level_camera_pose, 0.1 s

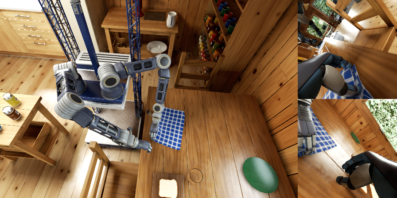R 7 998 333, 18 98 -3, 98 -18 -13, 20, tips 13 23 104, 18 56 106, 4 56 106, -10 56 102. L 59 1100 479, 7 99 -14, 34 10 93, 53, tips 8 -6 104, 18 -63 106, 3 -80 105, -10 -90 102. Camera 1116, 2 81 59, 100 -2 0
R502750333518598497598482487020t500500500i500500500m500500500r500500500 L515775370507599486534510593053t500500500i500500500m500500500r500500500

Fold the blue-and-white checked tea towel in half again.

L515776370507599486534511593052t501504500i500509499
